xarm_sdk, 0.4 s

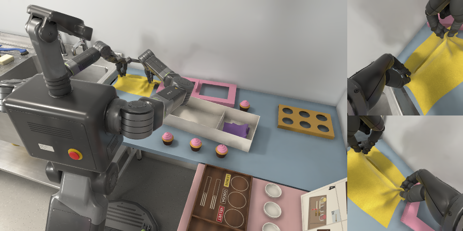R 642 -43 48, 0 0 -100, 99 14 0, 0, tips 16 37 125, 24 54 125, 7 49 126, -10 43 56, -22 42 51. L 663 132 48, 0 0 -100, -93 37 0, 0, tips 15 -34 125, 24 -49 125, 6 -48 126, -10 -43 56, -22 -42 51. Base. Camera -507 -469 857, 73 18 -66, 25 -97 1
right.set_servo_cartesian([642.3, -43.1, 48.5, -180.0, 0.0, 98.1])
right.set_gripper_position(0)
right.move_thumb(16.3, 37.4, 125.2)
right.move_index(23.9, 54.1, 125.2)
right.move_middle(7.0, 49.2, 126.4)
right.move_ring(-10.0, 43.2, 55.8)
right.move_little(-21.8, 41.7, 51.1)
left.set_servo_cartesian([663.2, 131.7, 48.2, 179.9, 0.0, -111.9])
left.set_gripper_position(0)
left.move_thumb(14.6, -34.2, 125.2)
left.move_index(23.8, -48.5, 125.2)
left.move_middle(5.9, -47.8, 125.9)
left.move_ring(-9.7, -42.7, 56.0)
left.move_little(-21.8, -41.9, 51.1)
base.move(0.0, 0.0, 0.0)

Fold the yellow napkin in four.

right.set_servo_cartesian([636.2, -43.4, 68.4, -179.9, 0.0, 98.1])
right.move_thumb(16.5, 50.1, 121.2)
right.move_index(23.0, 50.5, 124.0)
right.move_middle(5.6, 42.0, 122.9)
right.move_ring(-10.1, 43.5, 55.5)
right.move_little(-21.5, 41.7, 51.2)
left.set_servo_cartesian([657.6, 133.1, 68.1, 179.9, 0.0, -112.0])
left.move_thumb(15.9, -48.8, 120.9)
left.move_index(22.0, -43.0, 123.3)
left.move_middle(5.6, -42.0, 123.0)
left.move_ring(-9.7, -42.9, 55.8)
left.move_little(-21.5, -41.9, 51.2)
base.move(0.1, 0.0, 0.0)
